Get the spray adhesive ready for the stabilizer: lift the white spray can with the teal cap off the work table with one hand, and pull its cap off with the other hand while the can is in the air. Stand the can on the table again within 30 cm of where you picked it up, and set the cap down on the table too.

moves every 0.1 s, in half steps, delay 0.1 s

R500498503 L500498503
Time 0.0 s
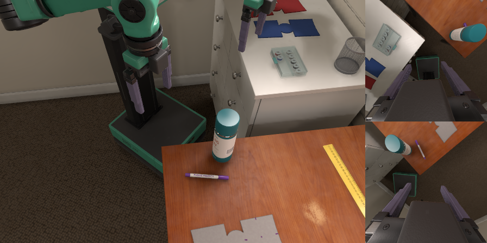C555 R480618352500600500438500422080e414577382 L543629412500600500438500422080e548580486

R503498503 L496504498496502498500
R508498506499498498500 L491516492491504492500
R515498508497496497500 L485530483484506488500
R518498508497494497500 L479540476479510482500
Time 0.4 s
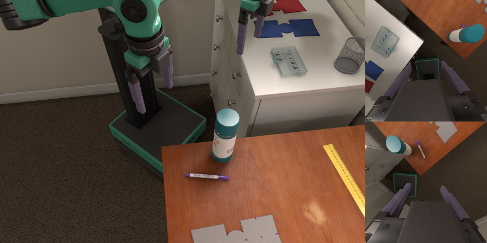C555 R482618353501600499439500421080e414576381 L541632410505600494436498423080e549581487

R524496509499492496500 L476544473474512480500
R529496509498492494500 L474546470473514478500
R535498512496490493500 L472548468473514478500
R537498512496490493500 L472548468472512480500
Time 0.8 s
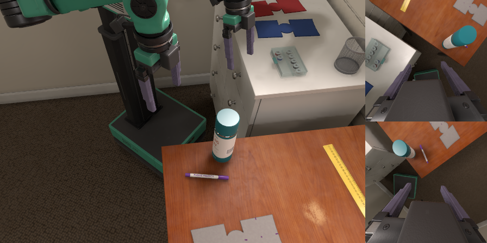C555 R487618354504600498443501418080e416575381 L536641404517596477429496429080e551584488

R540498513496490493500 L471546470472512480500
R540496513496488493500 L471544470470514478500
R540496513496488493500 L471546470470514478500e495528483
R540498513496488493500 L471546470473514478500
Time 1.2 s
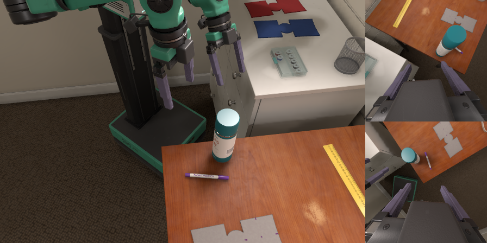C555 R495618356509600496451501413080e420573381 L530651397528585456422494438080e551589487

R539498511496490493500 L472544468473514478500
R533498511496490493500 L472544468470514478500
R531496510496492493500 L471544470470512478500
R528496510498492494500 L471542470470512478500
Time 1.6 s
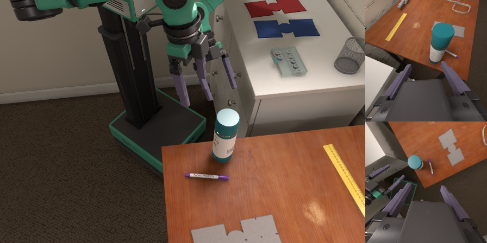C555 R503618358514599494457501410080e424571381 L524661390535570438416495447080e549597482

R521498508499494496500 L472540471473512478500e476550473
R517498507499496496500 L475538474474512480500e475544474
R514498507499496496500e508494503 L479530479480510483500
R511496506 L485520486485508489500
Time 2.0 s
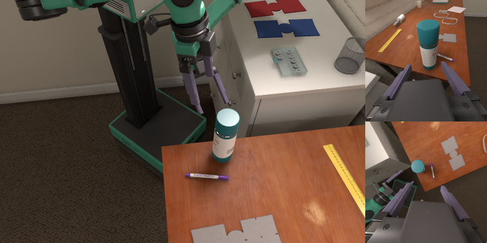C555 R508618359517598494462501408080e426570381 L517671383538550422410499455080e543609475

R508496506499498498500 L492510494491504492500
hold
hold
hold
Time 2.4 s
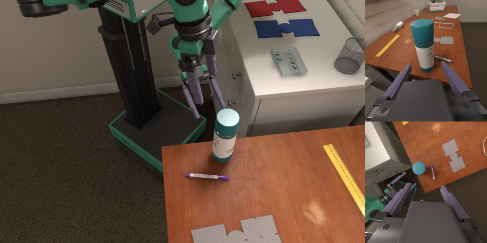C555 R509618359518598494462501407080e427570381 L516672382538546420410500457080e541612474

hold
hold
R498498504
R498496507 L500496506
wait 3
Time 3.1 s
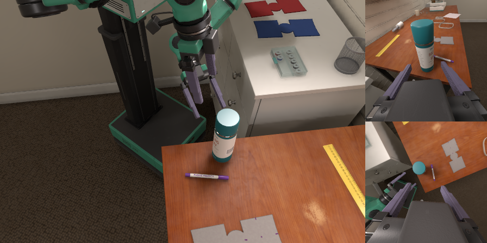C555 R509617359518598494462501407080e427570381 L516672382538546420410500457080e542611475

L502500499
L508506488
L514514474e492516497
L521522457e485530495
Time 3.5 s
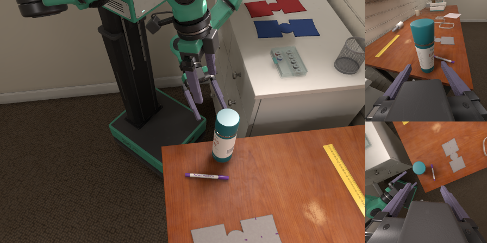C555 R509617359518598494462501407080e427570381 L518673380538546420410500457080e541612474

L528528447
L529532442
L529530442e465538488
L526528448e464544492
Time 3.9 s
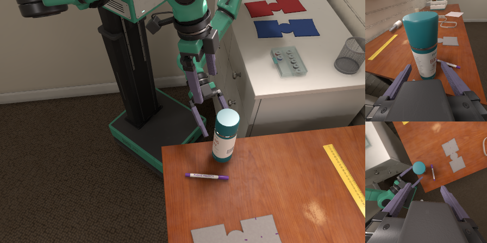C555 R509617359518598494462501407080e427570381 L523680368539546420410501457080e536618472

L523526456e461542492
L518520466
L513512478
L505504490
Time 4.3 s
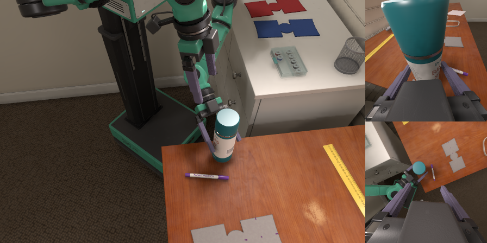C555 R509617359518598494462501407080e427570381 L528685358539546420410500457080e527627469

hold
hold
L501498504498500501460
L501498502498500501460
